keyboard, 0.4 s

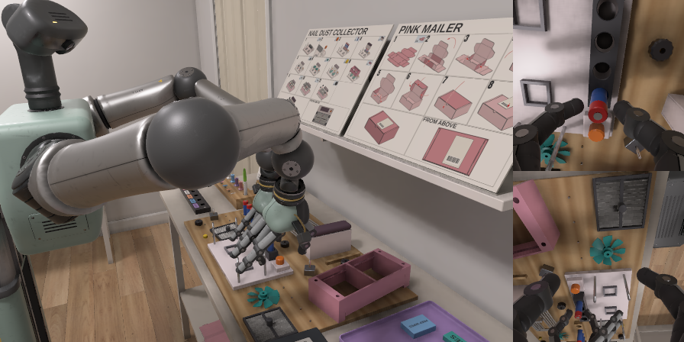R 36 440 742, -9 97 23, -93 1 -37, 76, tips 0 -48 145, 23 103 129, 0 46 146, -23 100 131. L 15 528 974, -4 100 -1, 93 4 38, 29, tips 0 24 145, 23 -101 131, 0 -22 146, -23 -102 130. Base. Camera 614, -1 32 95, 100 4 0

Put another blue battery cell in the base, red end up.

L> a1 r26 w3 x1 index 0 -2 -2
